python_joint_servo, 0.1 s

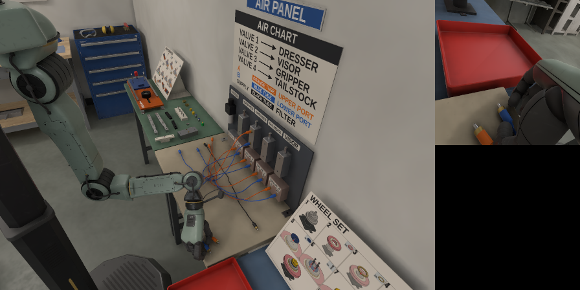R joints 48 0 98 -41 -94 111, 260 -413 0, 12 -29 -95, -92 -39 0, 16, tips 22 32 129, 23 82 131, 8 52 89, -14 49 80. Torso joints 744. Base. Camera -123 -789 889, 61 52 -60, 65 -76 1
arm.servo_j([0.830, 0.007, 1.706, -0.708, -1.648, 1.940])
arm.gripper.move(0.016)
arm.move_thumb(0.022, 0.032, 0.129)
arm.move_index(0.023, 0.082, 0.131)
arm.move_middle(0.008, 0.052, 0.089)
arm.move_ring(-0.014, 0.049, 0.080)
torso.move(0.744)
base.move(0.000, 0.000, 0.000)

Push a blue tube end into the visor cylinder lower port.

arm.servo_j([0.830, 0.006, 1.694, -0.708, -1.638, 1.948])
arm.gripper.move(0.017)
arm.move_thumb(0.022, 0.031, 0.129)
arm.move_index(0.024, 0.081, 0.130)
